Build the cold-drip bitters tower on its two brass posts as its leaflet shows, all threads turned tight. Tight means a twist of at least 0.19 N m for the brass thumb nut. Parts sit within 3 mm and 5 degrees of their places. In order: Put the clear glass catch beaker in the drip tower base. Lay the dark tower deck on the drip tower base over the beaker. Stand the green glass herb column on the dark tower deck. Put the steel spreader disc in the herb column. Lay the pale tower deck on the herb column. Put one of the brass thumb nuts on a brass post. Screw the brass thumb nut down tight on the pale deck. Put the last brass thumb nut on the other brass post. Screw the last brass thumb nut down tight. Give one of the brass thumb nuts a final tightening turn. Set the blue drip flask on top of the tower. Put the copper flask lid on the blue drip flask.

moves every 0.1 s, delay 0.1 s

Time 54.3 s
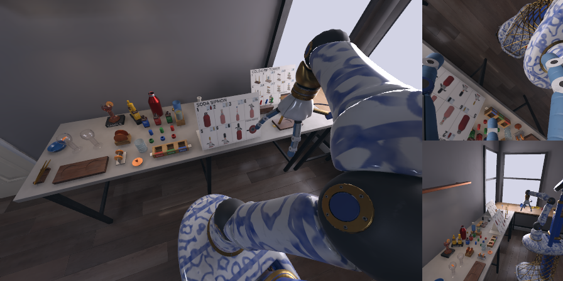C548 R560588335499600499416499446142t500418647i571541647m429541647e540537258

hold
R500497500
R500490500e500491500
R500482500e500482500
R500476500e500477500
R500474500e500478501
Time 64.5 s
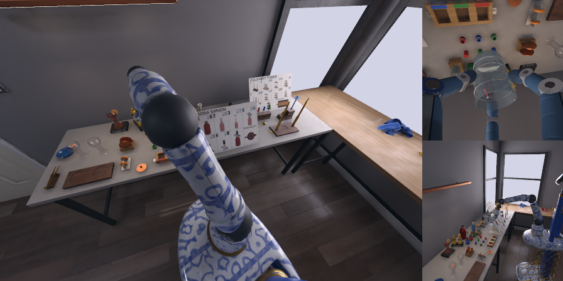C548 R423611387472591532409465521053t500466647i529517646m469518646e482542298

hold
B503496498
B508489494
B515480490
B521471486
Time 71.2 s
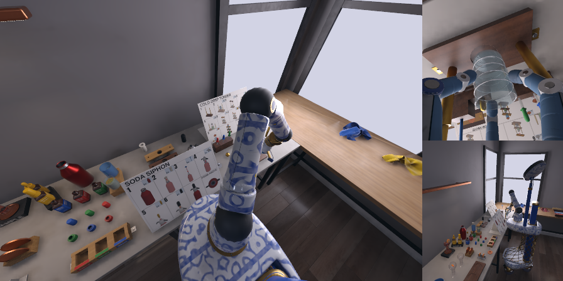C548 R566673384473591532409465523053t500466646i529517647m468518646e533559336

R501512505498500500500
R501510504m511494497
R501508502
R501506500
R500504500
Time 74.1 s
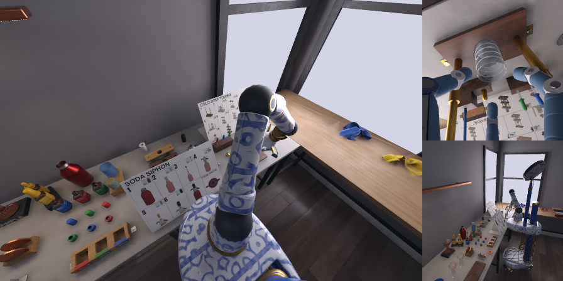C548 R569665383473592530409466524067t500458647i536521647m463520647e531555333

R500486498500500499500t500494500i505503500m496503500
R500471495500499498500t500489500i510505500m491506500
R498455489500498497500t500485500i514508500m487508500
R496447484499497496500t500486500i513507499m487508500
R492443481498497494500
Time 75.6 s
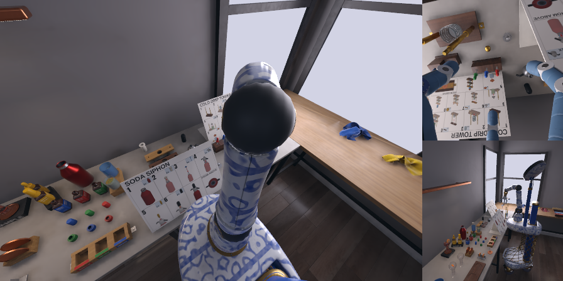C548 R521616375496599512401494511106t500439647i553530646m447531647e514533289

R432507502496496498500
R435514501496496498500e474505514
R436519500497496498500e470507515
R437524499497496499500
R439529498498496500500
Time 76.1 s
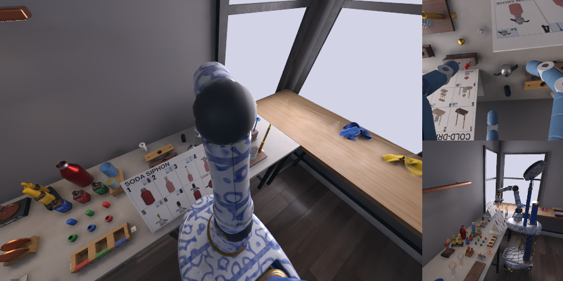C548 R487622375501600505400501505106t500439647i553530646m447531647e500536296

R443532497498497501500
R444535496499497501500
R445539496499497501500
R447541495499497501500
R448543495499497501500
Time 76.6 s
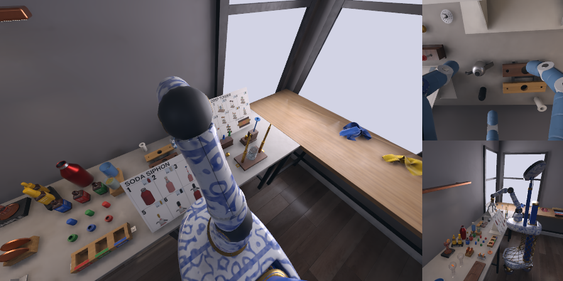C548 R460637373501600502400501499106t500439647i553530646m447531647e487541303

R450543496500497501500
R452546496500497501500e464528513
R456549497499497502500e466531513
R463551497
R471551499500498501500
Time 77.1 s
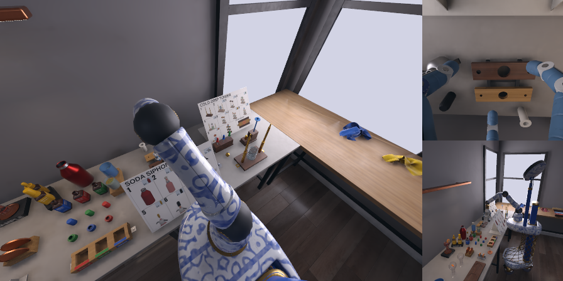C548 R435661370501600500400501494106t500439647i553530646m447531647e468555310

R483543499
R493532500
R499517501
hold
R501500501500500501500
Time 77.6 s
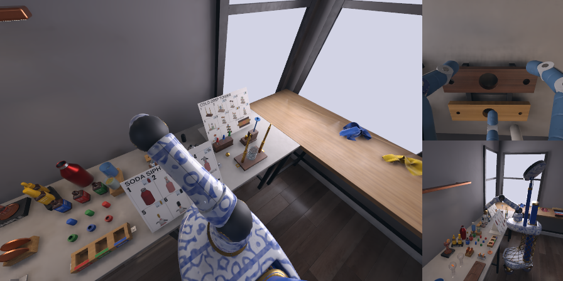C548 R426680370501600500400501492106t500439647i553530646m447531647e460567315

hold
hold
R501505502
R502510504
R502513506
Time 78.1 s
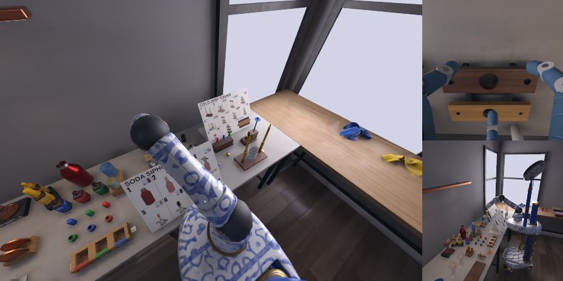C548 R427681370500600500400500492106t500439647i553530646m447531647e460568317

R502512505
R502507503
hold
hold
hold
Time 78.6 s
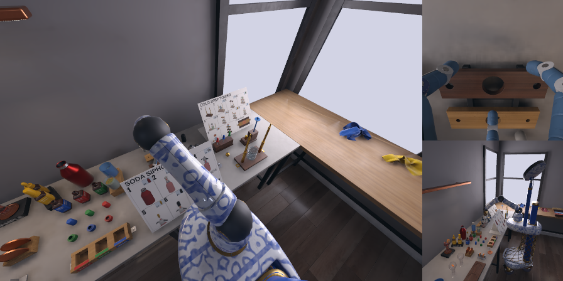C548 R427685372500600500400500492106t500439647i553530646m447531647e459570319

R499508500t500508500i495497500m504497500
R499515500
R500515500t500506500i495497501m504497500
R501511500t500501500i495497501m504498500
Ri495497500m504498500
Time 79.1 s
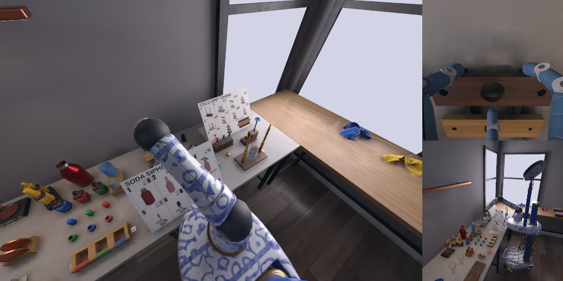C548 R427691372500600500400500492093t500446647i547527647m452528647e458574320

R500502500i496498500m504498500
Rt500502500i496498500m504498500
Rt500503500i496498500m504498500
Rt500504500i496498500m504498500
Rt500505500i496498500m504498500
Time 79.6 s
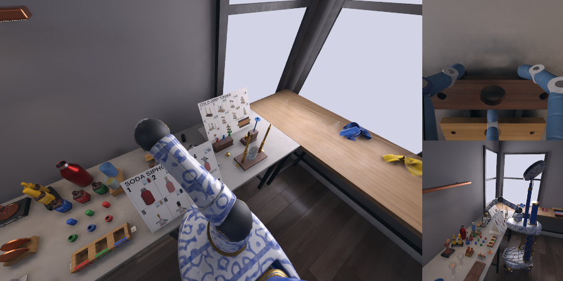C548 R427692372500600500400500492084t500448647i541524647m457525647e458574320

Rt500505500i496498500m504498500
Rt500505500i496498500m504497500
Rt500505500i499500500m500500499
Rt500505500i500501500m499500500
Rt500505500
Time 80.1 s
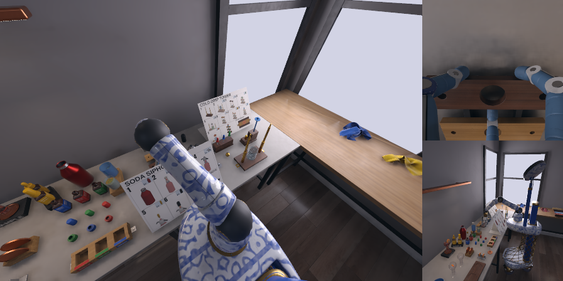C548 R427692372500600500400500492075t500456647i539522647m458524646e458574320

Rt500505500
Rt500505500
Rt500502499i497498499m504498499
Rt500504499i492495499m509495499
Rt500507498i488493497m514492498
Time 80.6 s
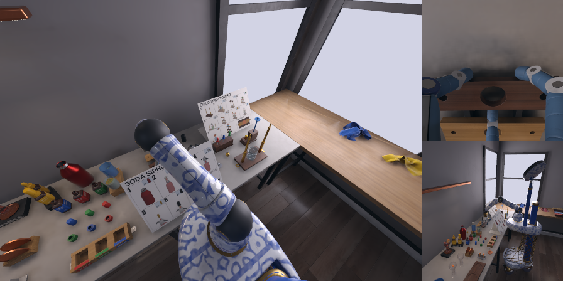C548 R427692372500600500400500492072t500460647i538522646m458524646e458574320

Rt500508498i489495498
R500498500t500510498i490498498m515491497
R500492500i492500499m514491498
R500484500t500507499i492501499m513491498
R503472501i491501499m513490498
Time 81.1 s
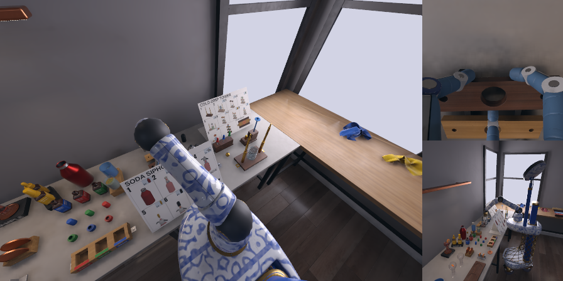C548 R427688372500600500400500492065t500464646i533517646m459525647e459572320

R507461502i491502499m513489498e509478488
R516452504500500499500
R524449506499501499500
R535450510499502498500i492496498m515492497
R544454512498502498500
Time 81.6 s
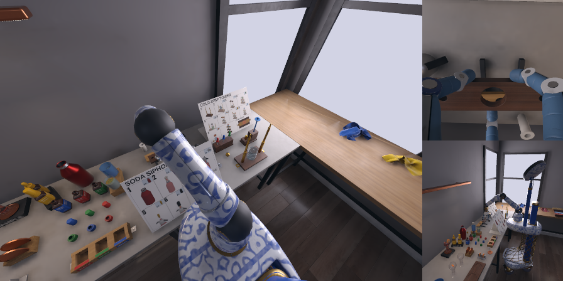C548 R437665375501600500400501494065t500464646i531517646m457524647e468558314

R549459513498502498500
R552463514498502498500
R555466514499502498500i492501499m514491498
R556468512499502499500
R558469511500502499500e525485495
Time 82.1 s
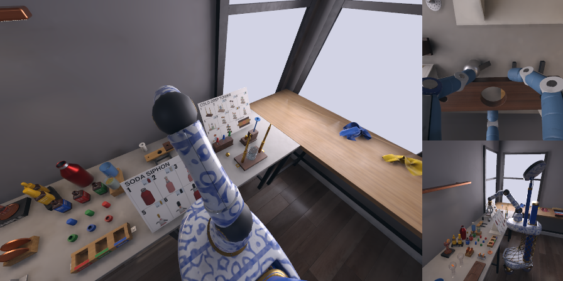C548 R461648381503600497400503497063t500464646i531515646m458524647e480549313

R559470511500502500500t500506498i492501498m513490497e524487494
R558472510501502501500
R558473509501503501500
R560473508501503501500
R559475508501502501500
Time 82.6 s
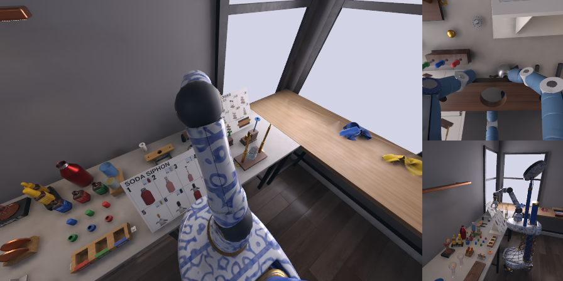C548 R494632386500600499400500501063t500464646i530516645m457524646e497541311

R560477507501501501500i493502499m514490498
R562478506501501501500
R563480503501501501500
R563482501
R563485498i494498499m516492498
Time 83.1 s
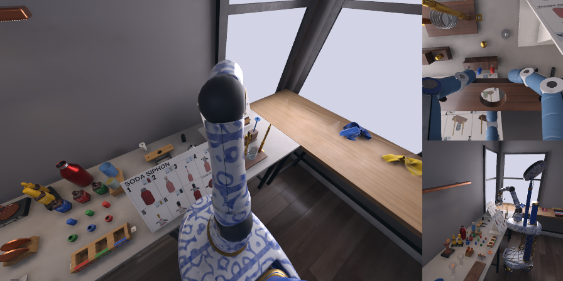C548 R525621389497600500400497503063t500465646i530516645m457524647e508540312

R563488496500499499500
R563492492500498499500
R562496490500497499500e515504510
R557502489500498498500
R549508491499498498500i492500498m514490498
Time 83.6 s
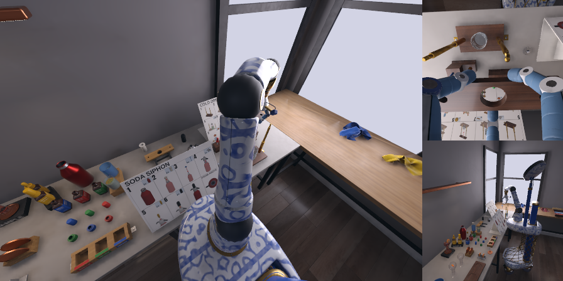C548 R557618385498600500400498499063t500465645i531515646m458525647e517542317

R535513493
R520516497500499499500
R507512499
Ri492502499m514490498
hold
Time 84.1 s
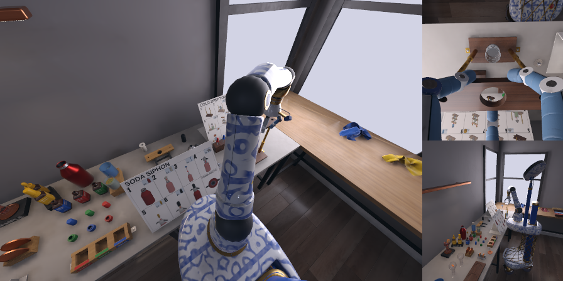C548 R568624383499600500400499498063t500465645i530515645m458524647e521544320

hold
hold
R499506499502500501500
R499513498504501501500
R500517498504501501500
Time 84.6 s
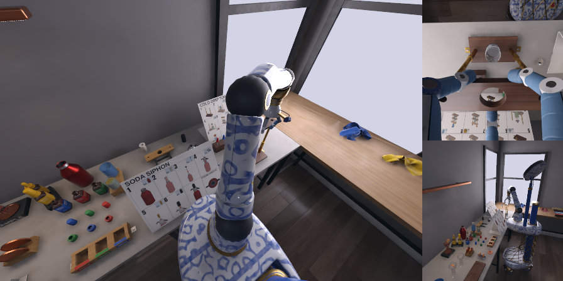C548 R567626383499600503400499498063t500465645i530516645m457524647e520543319

R500516500
R500515500
R500513500
R500508500
R499505500i497501499m514489497
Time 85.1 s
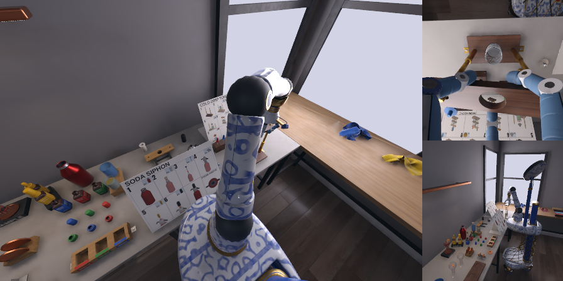C548 R568633383498600505400498499060t500466645i527515645m457524647e521544320

R499502501
R500501501i497499499m515492498
R500501502
R499501502
R499501501
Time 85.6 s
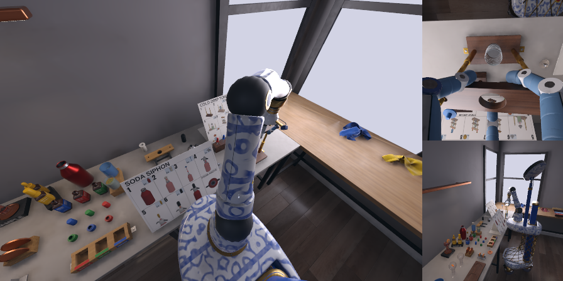C548 R568634383498600504400498499059t500466645i527514645m458524647e521544320

R499501500
hold
R500501500
R500501501
hold
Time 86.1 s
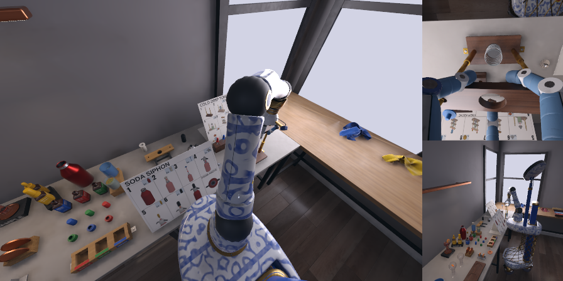C548 R568634383498600504400498499059t500466645i527514645m459524647e521544320

hold
R499499499
R499499498
R500499498
R501500499
hold
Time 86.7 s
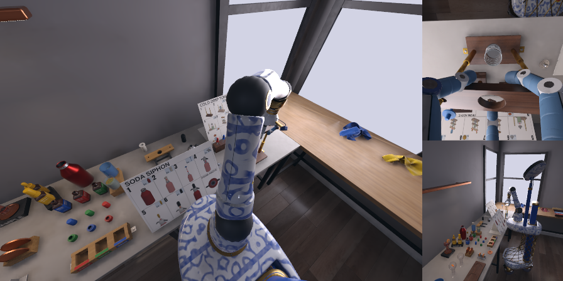C548 R567634383498600505400498499057t500466645i526514644m460523647e521544320

R501500500
R500500501
hold
R499500500
hold
R499500499
R500500499
R501500499
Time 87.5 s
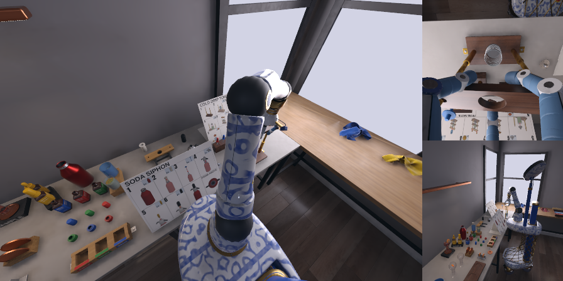C548 R567635383498600504400498499057t500466645i525514644m460523647e521544320

hold
hold
R500500500
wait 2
R500499498
R499498497
R500498497
R502499497
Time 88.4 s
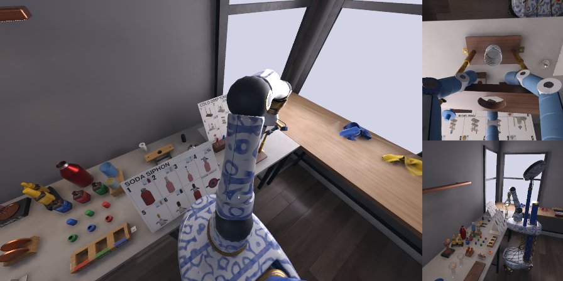C548 R567635382498600504400498499056t500467645i525514644m459523647e521544319

R502499499
Rt500503500
R501499500
R500500500
R499500499
hold
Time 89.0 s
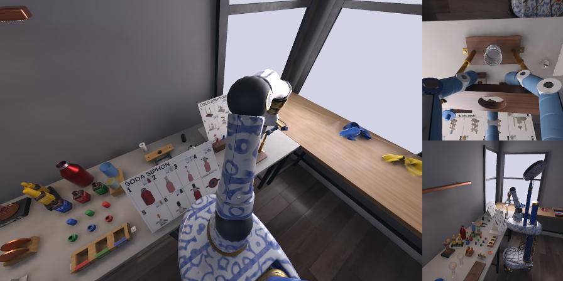C548 R568635383498600504400498499056t500467645i525514644m459523647e521544320

R500500498
R500500497
R501500498
R502500499
hold
R501500499
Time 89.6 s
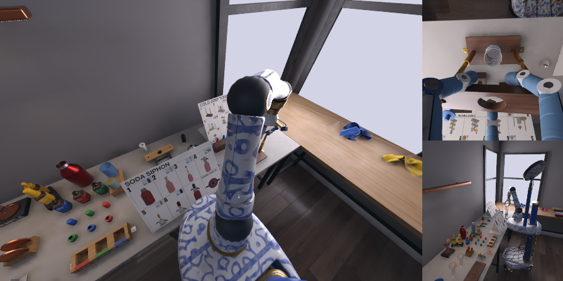C548 R568635382498600505400498499056t500468645i525514644m459523647e521544320

R500500499
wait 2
R500499497
R500498496
R501498496499499500500
R502499497
R503499498
R503499499
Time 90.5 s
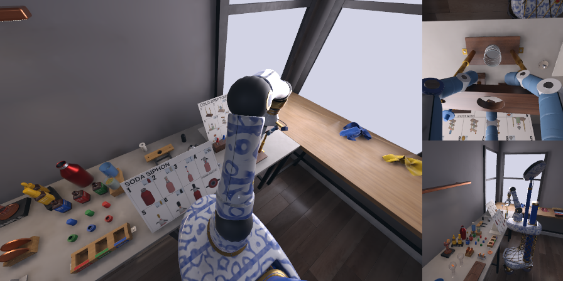C548 R568635382498600504400498498056t500468645i524514644m458522647e521544319

R502500500
R500500500
R499499499
R499500497
R500500497
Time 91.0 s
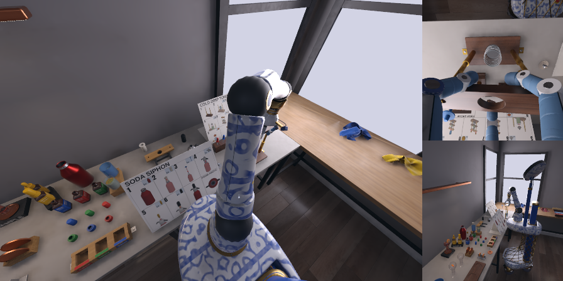C548 R567635382498600504400498498056t500468645i524514644m458523647e521544320

R501500496
R503500497500500500500
R503500498
R502500498
R501500498
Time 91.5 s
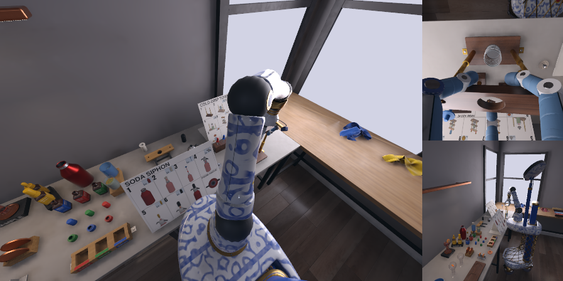C548 R568635382498600504400498498055t500469645i524514644m458523647e521544320

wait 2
R500500499501500500500
R500501499503500501500
R500501499506500502500
R500501500508500502500
R500501500509500503500
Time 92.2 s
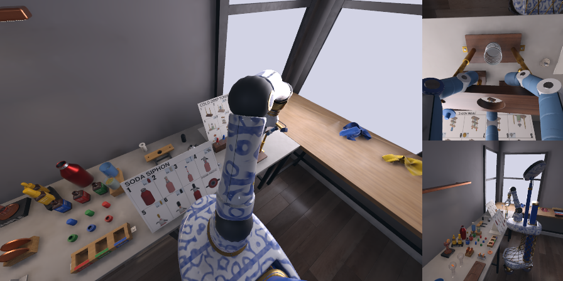C548 R567635382497600509400497499055t500468645i524514644m459522647e522543318

R500501500509500503500
R500500499510500503500
R500500498509500503500
R500500498508500502500
R501500499506500502500t500507499i496497499m515492497
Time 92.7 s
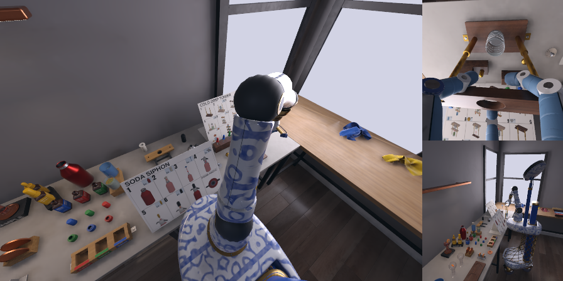C548 R567636383492597525400492499053t500468645i524514644m462521647e524540312

hold
Rm515492497
Rt500504499
hold
Rt500503499m511493497
R500500498t500501500m504498499
R500500497t500499500i501500500m499500500
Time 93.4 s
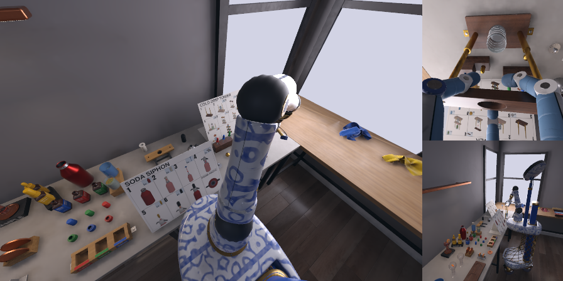C548 R567636383490595530400490499048t500471645i520512643m463522647e525539310

R501500497t500498500i502501500m499500500
R502500497t500498500m500501500
R502501497t500497500i503502500m500501500
R502501496t500492501i507504501m498502500
R502500496t500488501i514508502m496503499
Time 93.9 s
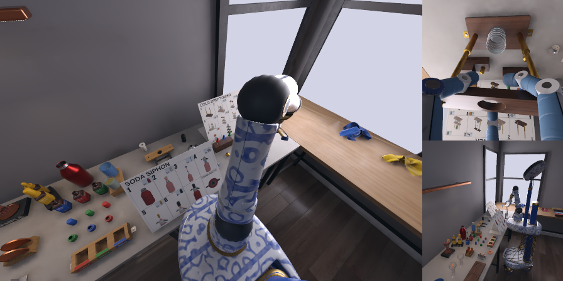C548 R568636382490595530401490498056t500468645i523513643m457524647e525539310

R502500497t500489501i513508503m496503499
R501500497i510506502
R501500498
R501500498m501500500
R501500498m503499500
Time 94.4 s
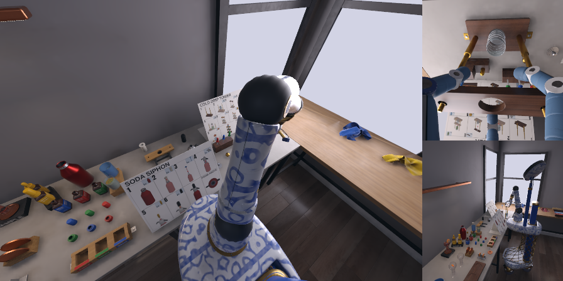C548 R568636381490595530400490498080t500456646i537521646m451528646e526539309

Ri501501500
Rm505498500
hold
Rm506497500
Rm507497500
hold
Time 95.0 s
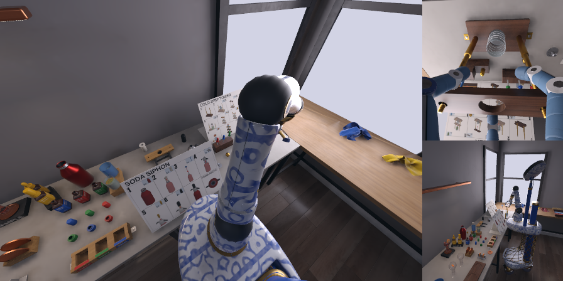C548 R569636380490595529400490498081t500456646i538522646m450529646e526539309

Rm508496500
R501499499498500499500m508496500
R501498499496500498500m509496500
R501497499494499497500m509495500
R501495500492499497500m509495500
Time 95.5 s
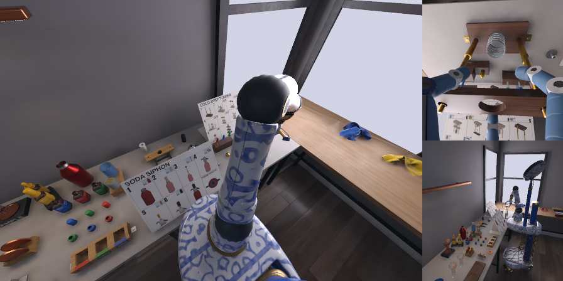C548 R569636380492596526400492498081t500456646i539522646m451528647e525539310

R501494500489499496500m510495499
R501494500487498496500e491508517
R501494500487498496500m510495499
R501494501488498496500
R502495500491499496500m511495500
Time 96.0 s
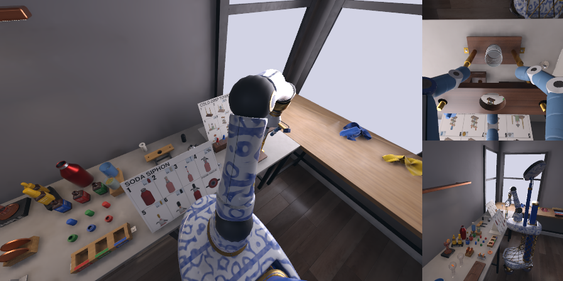C548 R569634380498600506400498496080t500456646i539522646m452528646e522542317

R501496500493499497500m511494500
R501498499
Rm511494500
hold
hold
R500500500t500505500i496498500m503498500
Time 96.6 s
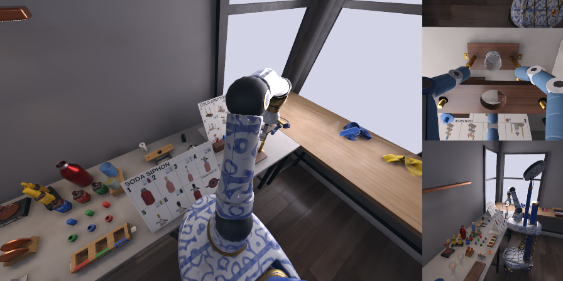C548 R569633381501600498400501495080t500456646i539522646m453527647e521545321

R499500502501500501500m501499500
R498500504i496498500
R498500504t500504500i496498500m500500501
R498500503t500504500i496498500m499500500
Rt500504500i496497500
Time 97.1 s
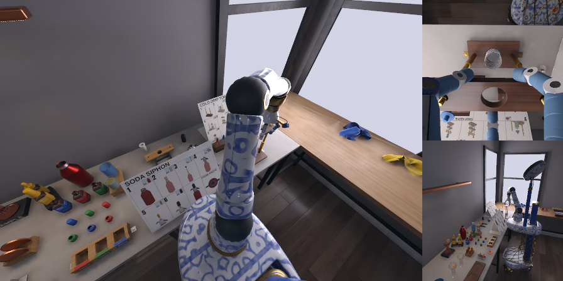C548 R568633382500600499400500495071t500463646i533519646m453527647e521545322

Rt500504500i496498500
Rt500504500i496498500
Rt500504500i496498500
Rt500504500i496498500
Rt500504500i497498500
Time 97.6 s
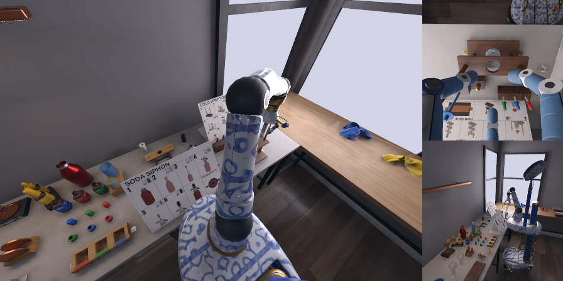C548 R568633382500600499400500495063t500468646i528517646m452527647e521545322

Rt500504500i497498500
Rt500504500i497498500
Rt500504500i497498500
Rt500504500i497498500
Rt500504500i497498500
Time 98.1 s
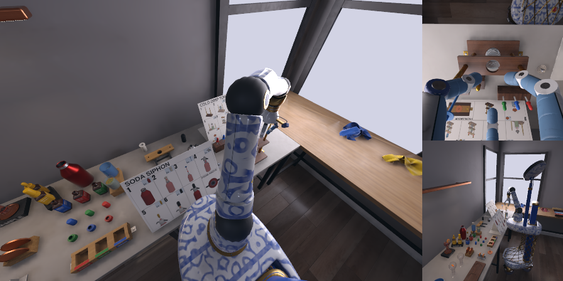C548 R568633382500600499400500495056t500475646i523514646m452527647e521545322

Rt500504500i497498500
Rt500504500i497498500
Rt500504500i497498500
Rt500504500i496498500
Rt500504500i496498500
